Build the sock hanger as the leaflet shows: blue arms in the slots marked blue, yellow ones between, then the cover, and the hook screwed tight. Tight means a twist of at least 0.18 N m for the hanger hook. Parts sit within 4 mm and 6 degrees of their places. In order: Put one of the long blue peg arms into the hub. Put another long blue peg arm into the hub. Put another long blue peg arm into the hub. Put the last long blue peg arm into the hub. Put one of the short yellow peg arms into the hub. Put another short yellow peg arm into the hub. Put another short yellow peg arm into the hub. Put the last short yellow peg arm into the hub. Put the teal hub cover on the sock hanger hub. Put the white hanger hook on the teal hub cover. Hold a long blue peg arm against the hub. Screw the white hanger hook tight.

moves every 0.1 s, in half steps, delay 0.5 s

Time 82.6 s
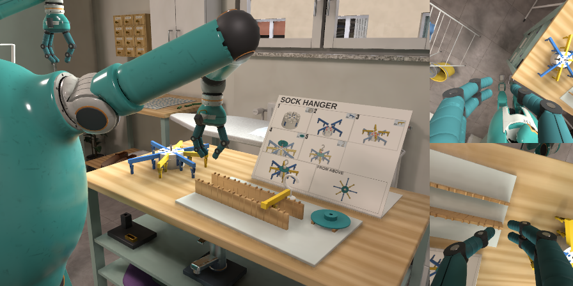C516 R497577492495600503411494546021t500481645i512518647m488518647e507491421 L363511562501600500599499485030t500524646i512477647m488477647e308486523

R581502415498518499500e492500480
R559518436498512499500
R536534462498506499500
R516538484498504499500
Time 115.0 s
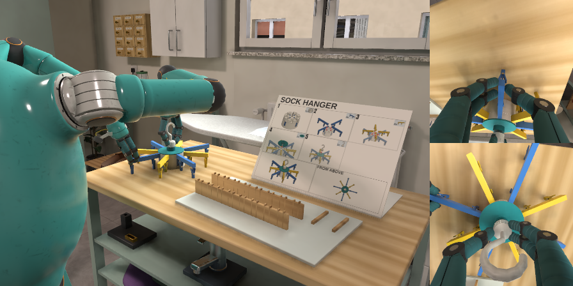C516 R458584555500600500559500580021t500481645i512519646m488519646e494534489 L426594534532594514442507581008t500513645i512488646m488488646e341507529

R500504500499608502500
R500504500499608502500t500523490i500480492m500481492
R499504502499610502500 Li500506498
R499504502500610503500
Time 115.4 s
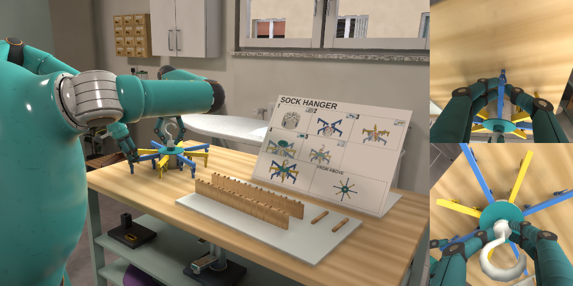C516 R458584555500600500599500512021t500481645i512519646m488519646e494535490 L426594534532594514442507581005t500512645i512489646m488489646e341507529

R502504501500608503500
R502504501499608502500 Lt500492497m500506498
R502504501499608502500 Lt500493497
R502504501499610502500
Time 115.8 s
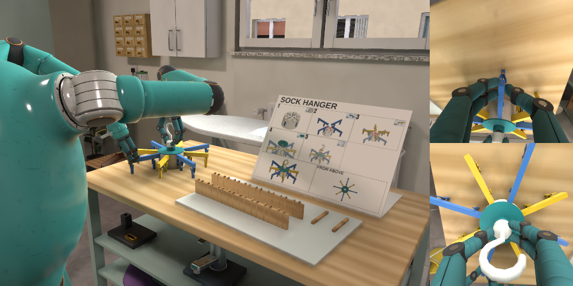C516 R458584555501600500577499437021t500480645i512519646m488518646e493535490 L426594534532594514442507581006t500512645i512489646m488489646e341507529

R502504501499610502500
R502504501500610500500
R503504500500610500500 Li500505498
R503504500499610502500
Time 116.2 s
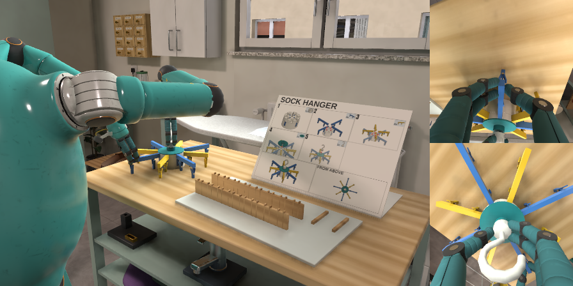C516 R458584556500600500508500400021t500480645i512519646m488518646e493537490 L426594534532594514442507581006t500512645i512489646m488489646e341507529

R503504500499608502500
R503504500499608502500
R501504498500608500500
R501504498498610499500
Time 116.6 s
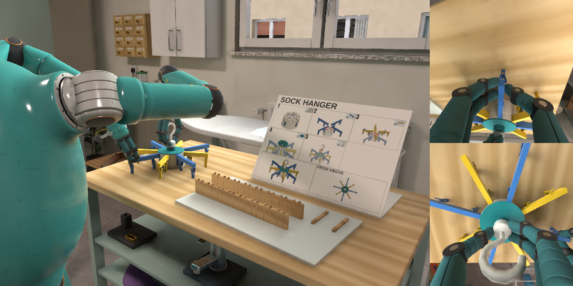C516 R458584556500600500433500426021t500480645i512519646m488518646e493538490 L426594534532594514442507581006t500512645i512489646m488489646e341507529

R501504498497604500500
R501504498499580502500
R501504498500552500500t500519493i500485495m500486495
R501502498500526500500t500506498i500495499m500495499
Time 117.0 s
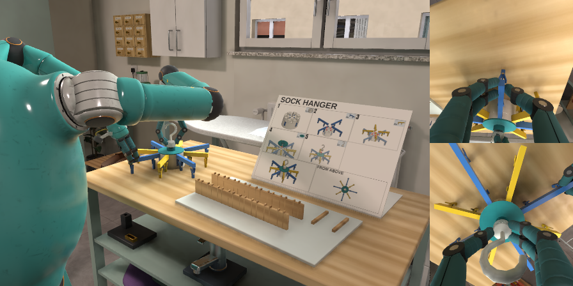C516 R458584555499600500400500497021t500480645i512519646m488518646e493540490 L426594534532594514442507581006t500512645i512489646m488489646e341507529

R503500500t500499500i500501500m500501500
Rt500498500i500502500m500502500
R500500500t500497500i500502500m500502500
R500500500500486500500t500496500i500503500m500503500
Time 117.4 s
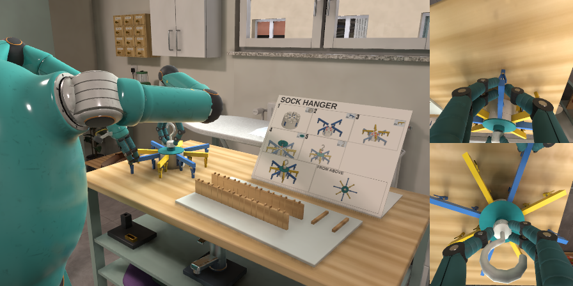C516 R458585555500600500419500559021t500480645i512519646m488518646e492541490 L426594534532594514442507581006t500512645i512489646m488489646e341507529

R500500500500464500500t500495500i500506500m500506500
R499500502500434500500t500496500
R499500502501408498500i500503500
R500500503501396498500
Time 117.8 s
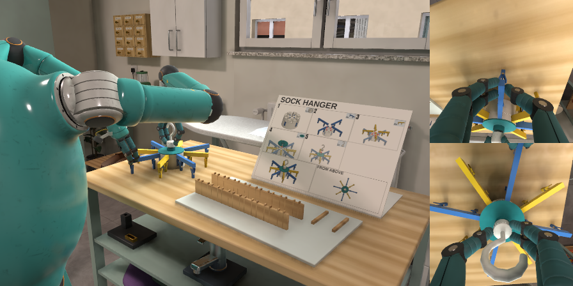C516 R459584555500600500424500564026t500478645i512522647m488521646e492542490 L426594534532594514442507581006t500512645i512489646m488489646e341507529

R500500503501392498500t500499500
R499500502501392498500
R497500500501392498500
R497500500500392500500
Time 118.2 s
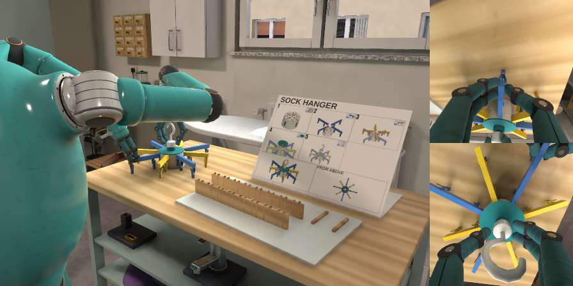C516 R458584555500600500406500533036t500473645i512527647m488526646e492541490 L426594534532594514442507581006t500512645i512489646m488489646e341506529

R500502500500392500500
R500500500501392498500
R497500500501394498500
R497500500501392498500
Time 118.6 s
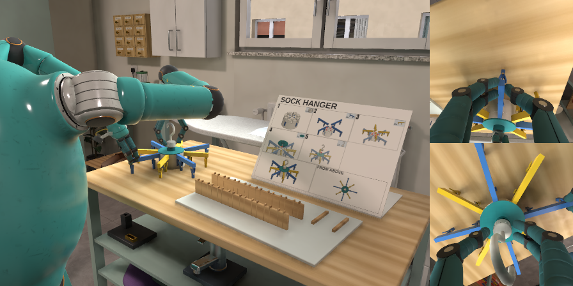C516 R458584556500600500411500455038t500472645i512527647m488527646e493539490 L426594534532594514442507581006t500512645i512489646m488489646e341506529

R498500499501392498500
R498500499501392498500
R498502499500392500500
R500500497500392500500
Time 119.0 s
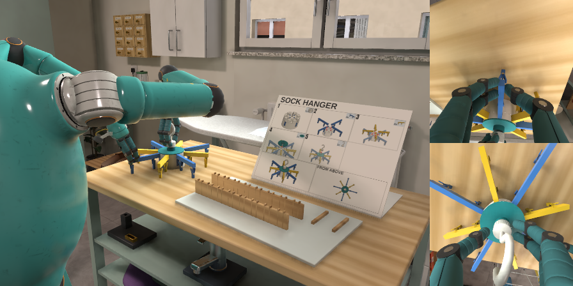C516 R458584556500600500471500404038t500472645i512527647m488527646e493537490 L426594534532594514442507581006t500512645i512489646m488489646e341506529

R500500497501392498500
R500500500501392498500
R500500500500394500500
R501500498500394500500
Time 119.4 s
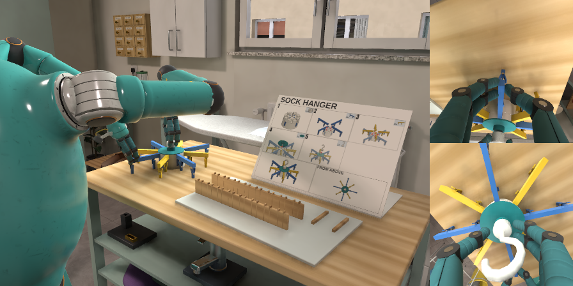C516 R458584556500600500550500413038t500472645i512527647m488527646e493535490 L426594534532594514442507581006t500512645i512489646m488489646e341506529

R500500497503392500500
R500500497503392500500
R501500498500392500500
R503500500498392499500
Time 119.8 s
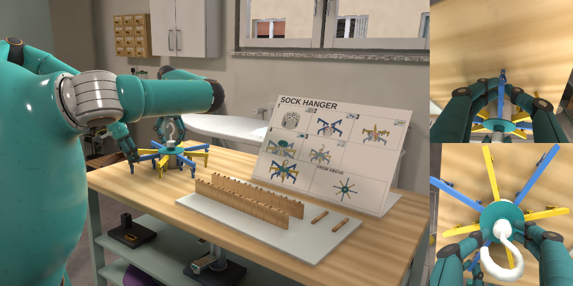C516 R458584555500600500597500477038t500472645i512527647m488527646e493534490 L426594534532594514442507581006t500512645i512489646m488489646e341506529

R503500500501392498500
R503500500501394498500
R502500501501400498500
R502500501500422500500
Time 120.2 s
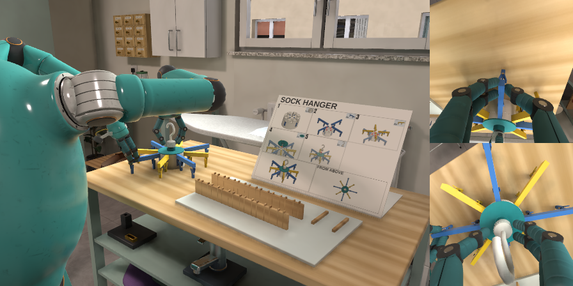C516 R458584555500600500584500554038t500472645i512527647m488527646e494533489 L426594534532594514442507581006t500512645i512489646m488489646e341506529

R500500500500450500500
R500500500500476500500
R500500500500492500500
hold
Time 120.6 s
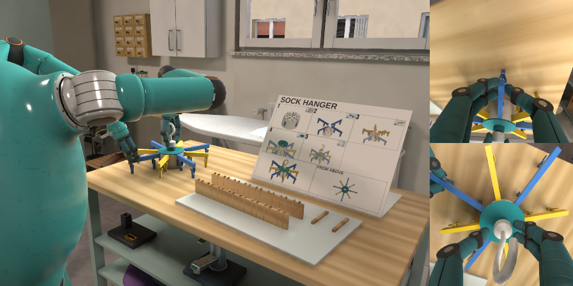C516 R458584555500600500520500598038t500472645i512527647m488527646e494532489 L426594534532594514442507581006t500512645i512489646m488489646e341506529

hold
R500502500t500501500i500498500m500499500
R499504502t500506499i500495499m500496500
Rt500504500i500494500
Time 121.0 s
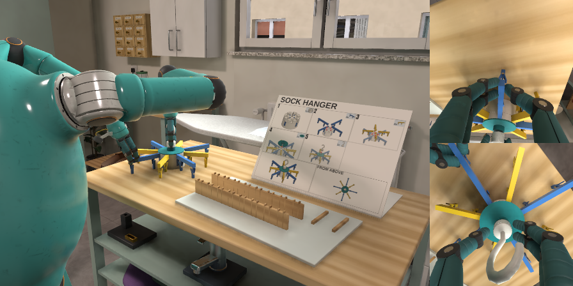C516 R458584555500600500487500599038t500472645i512527647m488527646e494532489 L426594534532594514442507581006t500512645i512489646m488489646e341506529

Rt500504500i500495500m500496500
Rt500504500i500495500m500496500
Rt500504500i500495500m500496500
Rt500499500i500499500m500496500
Rt500501500i500499499m500500501
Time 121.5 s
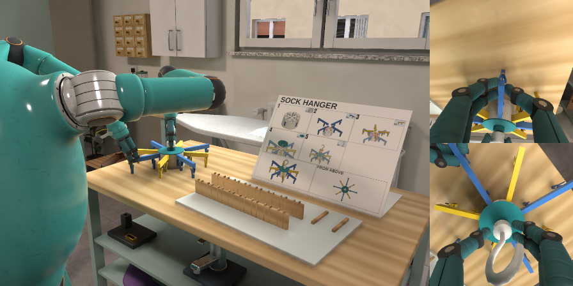C516 R458585555500600500487500599033t500475645i512524646m488525646e494532489 L426594534532594514442507581006t500512645i512489646m488489646e341506529

Rt500510497i500491497m500493498
Rt500520492i500484494m500486495
Rt500525488i500480492m500481492
R500500500500502500500t500524489
R500500500500516500500i500480493
R500502500500536500500
R500502500500566500500
R500502500499592502500
R500502500499604502500
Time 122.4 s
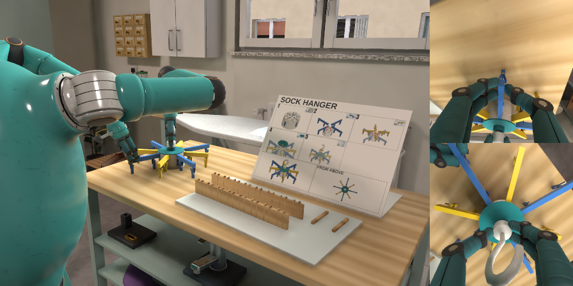C516 R458585555500600500487500599022t500480644i512519646m488520646e494532489 L426594534532594514442507581006t500512645i512489646m488489646e341507529

R500502500499608502500
R497502500500608500500e497512500
R499502502499606502500
R499502502499608502500
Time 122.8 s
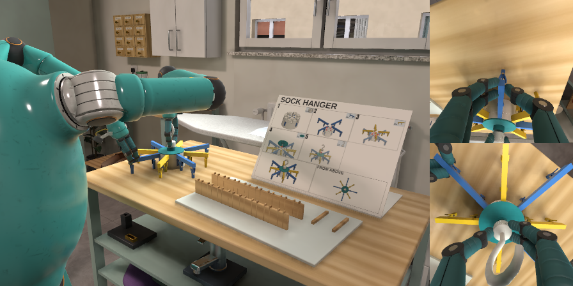C516 R458585555500600500515500599022t500480644i512519646m488520646e494532489 L426594534532594514442507581006t500512645i512489646m488489646e341506529

R499502502497608500500
R500502500499608502500
R500502500499608502500
R502502501499608502500
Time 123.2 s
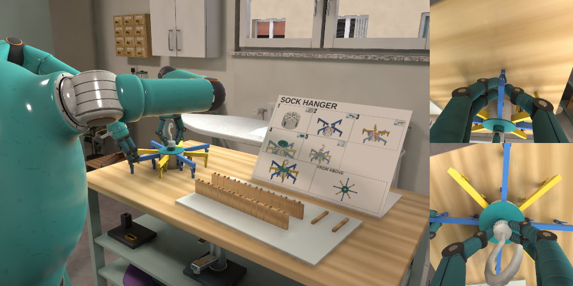C516 R458585555500600500581500558022t500480644i512519646m488520646e494534489 L426594534532594514442507581006t500512645i512489646m488489646e341507529

R500502503499608502500
R502502501499608502500
R502502501499608502500
R502502501498608499500
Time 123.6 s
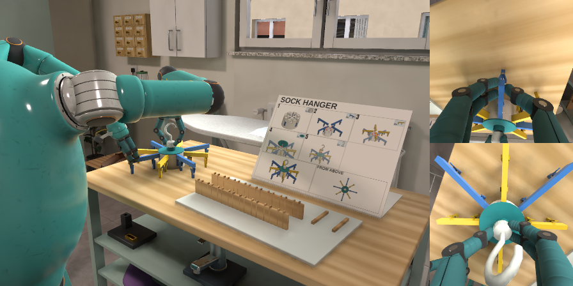C516 R458585555500600500598500481022t500480644i512519646m488519646e493535490 L426594534532594514442507581006t500512645i512489646m488489646e341507529

R502502501498606499500
R502502501499608502500
R502502501500608503500
R503502500500608500500
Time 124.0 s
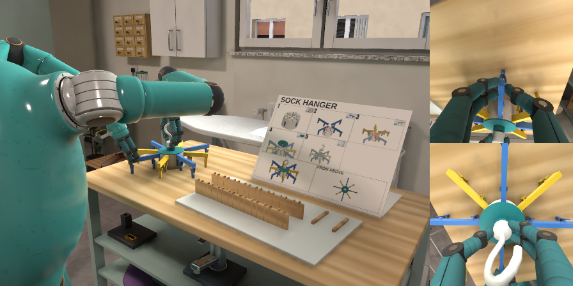C516 R458585556500600500554500416022t500480644i512519646m488519646e493536490 L426594534532594514442507581006t500512645i512489646m488489646e341507529

R501502498500608500500
R501502498499608502500
R501502498499608502500
R501502498499608502500
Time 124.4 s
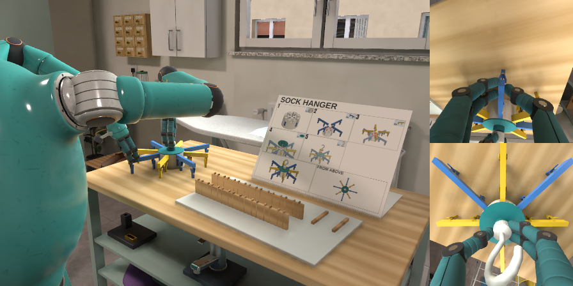C516 R458585556500600500477500403022t500480644i512519646m488519646e493537490 L426594534532594514442507581006t500512645i512489646m488489646e341506529

R500502500499608502500e497516500
R500502500499606502500
R501502498500600500500
R501502498500578500500
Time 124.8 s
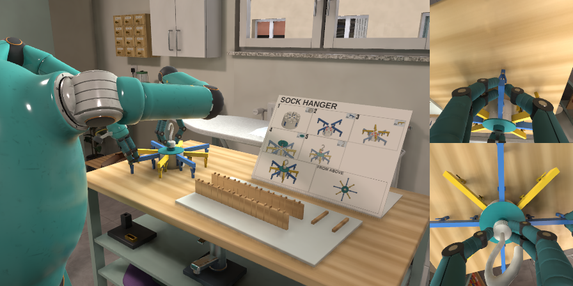C516 R458585555500600500413500450022t500480644i512519646m488519646e493539490 L426594534532594514442507581006t500512645i512489646m488489646e341506529

R500502500500552500500t500518493i500485495m500486495
R502500501500526500500t500506498i500495499m500495499
R502498501500508500500t500499500i500501500m500501500
Rt500498500i500502500m500502500
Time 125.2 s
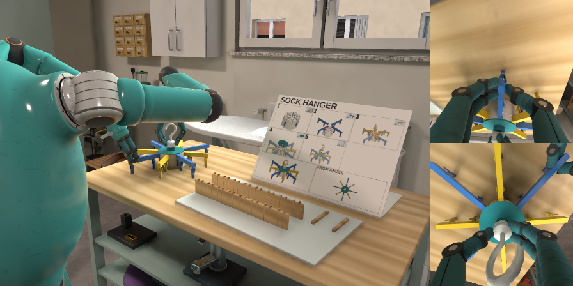C516 R458585555500600500404500528022t500480644i512519646m488520646e492541490 L426594534532594514442507581006t500512645i512489646m488489646e341507529

R500500500500496500500t500497500i500503500m500503500
R500500500500482500500t500496500i500504500m500504500
R500500500500464500500t500495500i500506499m500504500
R502498501500434500500i500504500
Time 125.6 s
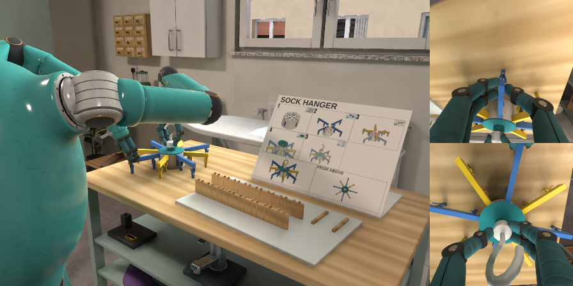C516 R458585555500600500424500565023t500480645i512519647m488520646e492542490 L426594534532594514442507581006t500512645i512489646m488489646e341507529

R502498501500408500500t500498501m500502500
R499500502501396498500
R499502502501394498500
R499500502501394498500
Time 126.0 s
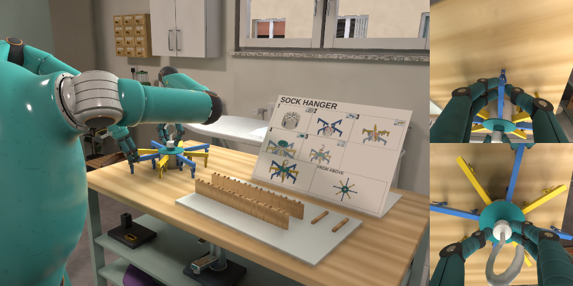C516 R458585555500600500421500561030t500476645i512523647m488523646e492542490 L426594534532594514442507581006t500512645i512489646m488489646e341507529

R499500502500392500500
R499500502500392500500
R499500502501392498500
R500500500503392500500
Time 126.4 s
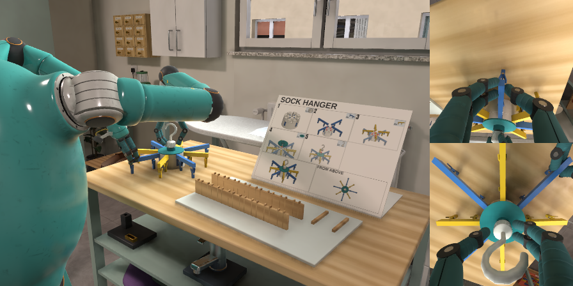C516 R459585555500600500400500503037t500472645i512527647m488526646e493540490 L426594534532594514442507581006t500512645i512489646m488489646e341506529

R500500500500392500500
R497500500501392498500
R497500500501392498500
R498500499501394498500
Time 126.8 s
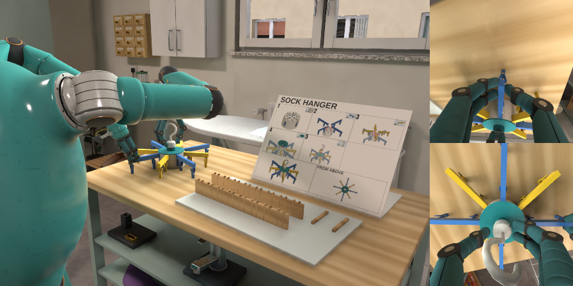C516 R458585556500600500428500430037t500472646i512527647m488527646e493538490 L426594534532594514442507581006t500512645i512489646m488489646e341506529

R498500499500394500500
R498500499500392500500
R500500500501392498500
R500500500501392498500
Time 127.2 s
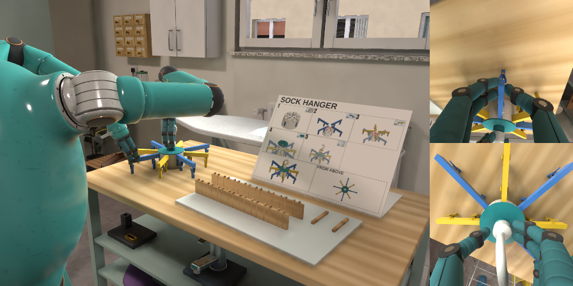C516 R458585556500600500502500400037t500472646i512527647m488527646e493537490 L426594534532594514442507581006t500512645i512489646m488489646e341507529

R500500497500392500500
R500500497502392501500
R500500500503392500500
R501500498501392498500
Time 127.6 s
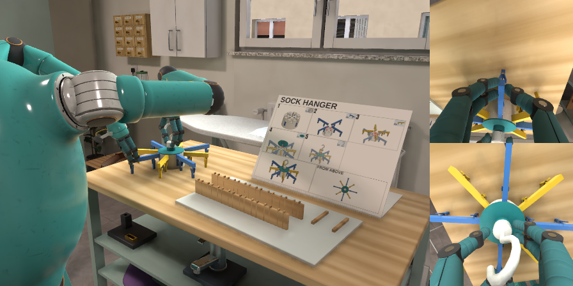C516 R458585556500600500573500432037t500472646i512527647m488527646e493535490 L426594534532594514442507581006t500512645i512489646m488489646e341507529

R501500498501394498500
R501502498500394500500
R501500498500392500500
R500500500501394498500
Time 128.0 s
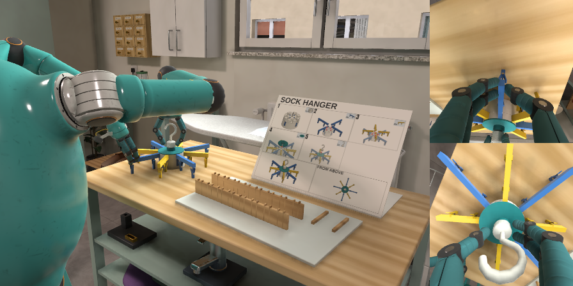C516 R458585555500600500600500507037t500472646i512527647m488527646e494534490 L426594534532594514442507581006t500512645i512489646m488489646e341507529

R500500500501398498500
R502500501501422498500
R503500500500450500500
R501500498500476500500
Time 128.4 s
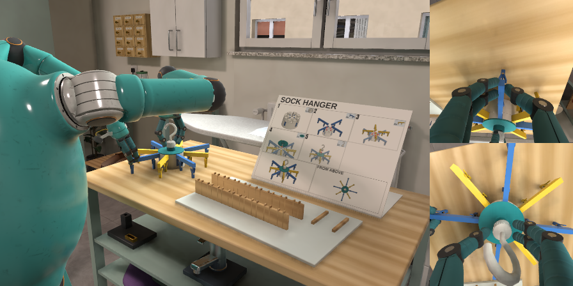C516 R458585555500600500564500577037t500472646i512527647m488527646e494533489 L426594534532594514442507581006t500512645i512489646m488489646e341507529

R500500500500492500500
hold
hold
Rt500501500i500499500
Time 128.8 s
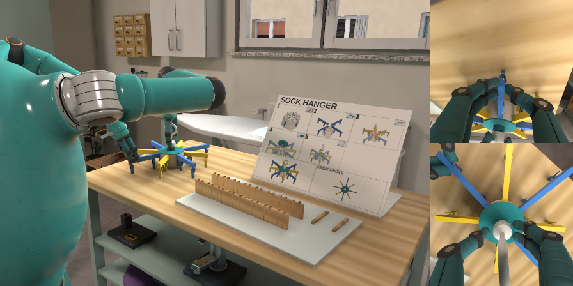C516 R458585555500600500498500600037t500472646i512527647m488527646e494532489 L426594534532594514442507581006t500512645i512489646m488489646e341507529

Rt500504499i500497499m500498500
Rt500504500i500496500m500497500
Rt500505500i500495500m500495500
Rt500504500i500496500
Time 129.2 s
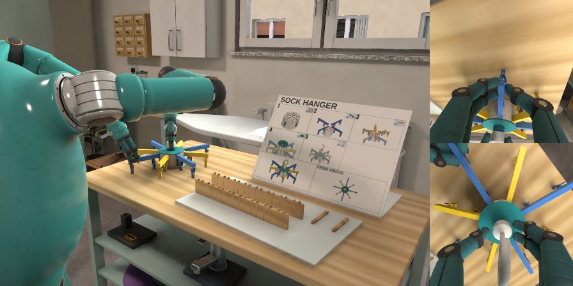C516 R458585555500600500487500599037t500472646i512527647m488527646e494532489 L426594534532594514442507581006t500512645i512489646m488489646e341507529

Rt500505500i500495500m500496500
Rt500501500i500495500m500496500
Rt500499500i500500499m500495500
Rt500510497i500493498m500494498
Rt500520492i500487495m500488495
R500500500500502500500t500521491i500486495m500487495
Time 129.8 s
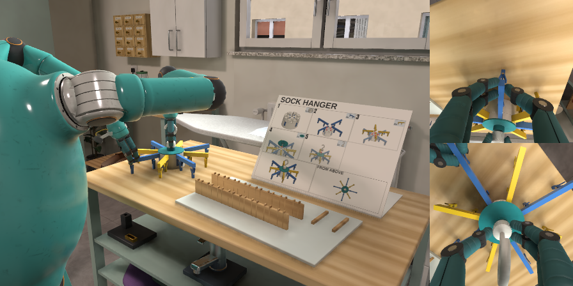C516 R458585555500600500487500599027t500478646i512522647m488522646e494532489 L426594534532594514442507581006t500512645i512489646m488489646e341507529

R500500500500516500500t500518493i500487496m500488496
R500502500500536500500t500518493m500487496
R500502500500566500500i500486496
R499502502499592502500t500519492i500486495
R499502502499604502500
R499502502499606502500t500521492i500484495m500485495
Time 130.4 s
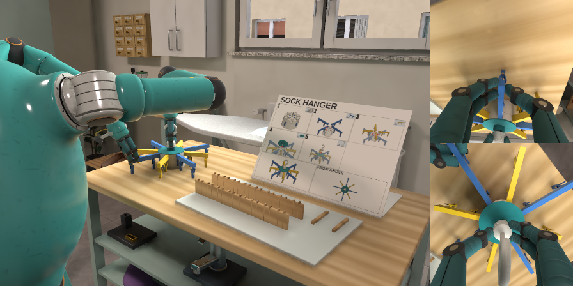C516 R458585555500600500489500599022t500480645i512520646m488520646e494532489 L426594534532594514442507581006t500512645i512489646m488489646e341507529

R499502502499608502500t500523490i500483494m500483494
R499502502499608502500t500525489i500481493m500481493e496512502
R499502502497608500500
R499502502497608500500
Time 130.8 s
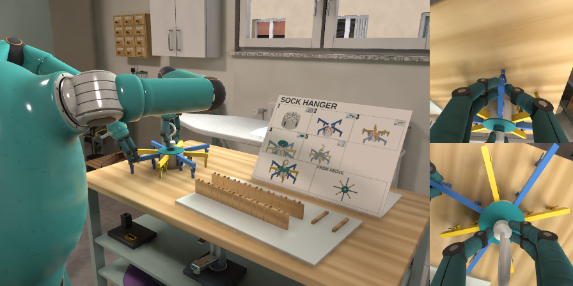C516 R458585555500600500543500591022t500480645i512519646m488520646e494533489 L426594534532594514442507581006t500512645i512489646m488489646e341506529

R502502501500608500500
R502502501500606500500
R502502501499608502500
R502502501499608502500
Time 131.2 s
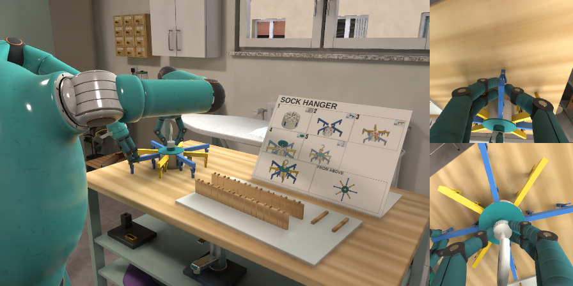C516 R458585555500600500595500532022t500480645i512519646m488520646e494534489 L426594534532594514442507581006t500512645i512489646m488489646e341507529

R502502501499608502500
R502502501499608502500
R502502501499608502500
R501500498500608500500
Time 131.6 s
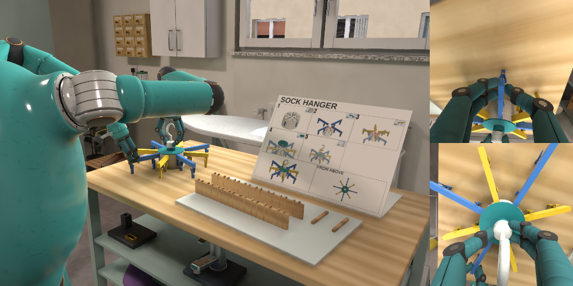C516 R458585556500600500588500453022t500480645i512519646m488520646e493535490 L426594534532594514442507581006t500512645i512489646m488489646e341507529

R501500498500608500500
R502502501499608502500
R500502500499608502500
R501502498499608502500
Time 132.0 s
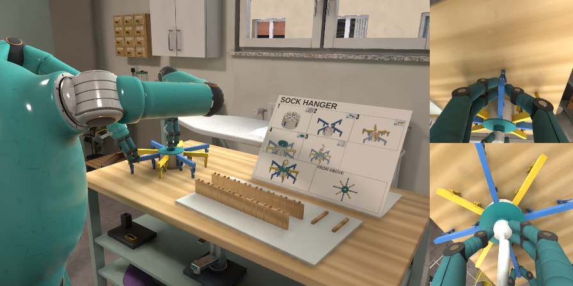C516 R458585556500600500527500404022t500480645i512519646m488520646e493536490 L426594534532594514442507581006t500512645i512489646m488489646e341507529

R501502498499608502500
R501502498499608502500
R500502500500608500500
R500500500500608500500e496516499
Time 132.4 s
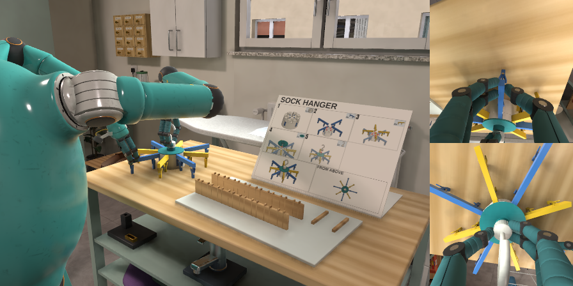C516 R458585556500600500449500414022t500481645i512519646m488520646e493538490 L426594534532594514442507581006t500512645i512489646m488489646e341506529

R500500500499606502500
R500502500499602502500
R498502499500578500500
R500500500500550500500t500519492i500485495m500486495
